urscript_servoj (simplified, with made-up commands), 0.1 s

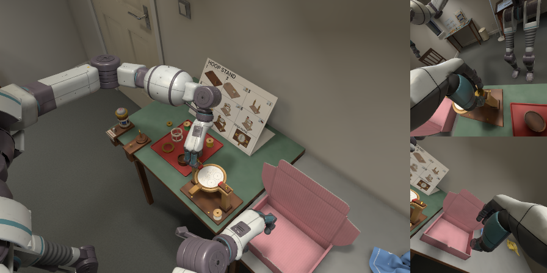R joints 69 78 -49 126 52 -48 34, 667 -324 323, 34 3 -94, 88 34 33, 56, tips 21 20 153, 30 96 155, 6 96 154. L joints 89 40 -75 92 111 -85 -79, 642 98 182, 0 0 -100, 62 79 0, 21, tips 22 -37 153, 33 -79 154, 9 -78 154. Torso joints 508. Base. Camera 430 -628 1164, 22 62 -75, 93 -36 -3
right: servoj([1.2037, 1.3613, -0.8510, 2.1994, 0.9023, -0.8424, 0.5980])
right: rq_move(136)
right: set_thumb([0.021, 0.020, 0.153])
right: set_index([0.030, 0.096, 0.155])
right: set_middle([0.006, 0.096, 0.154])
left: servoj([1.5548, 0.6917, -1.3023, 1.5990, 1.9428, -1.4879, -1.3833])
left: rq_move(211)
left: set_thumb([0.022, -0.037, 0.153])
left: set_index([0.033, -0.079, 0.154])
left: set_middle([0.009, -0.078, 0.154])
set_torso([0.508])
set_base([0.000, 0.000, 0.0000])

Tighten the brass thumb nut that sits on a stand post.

right: servoj([1.2031, 1.3629, -0.8506, 2.2016, 0.9019, -0.8411, 0.5996])
right: set_thumb([0.022, 0.020, 0.153])
left: servoj([1.5868, 0.5957, -1.3296, 1.5090, 1.9538, -1.7211, -1.6840])
left: rq_move(242)
left: set_thumb([0.022, -0.049, 0.150])
left: set_index([0.032, -0.073, 0.153])
left: set_middle([0.009, -0.070, 0.151])
set_base([0.000, 0.000, 0.0001])
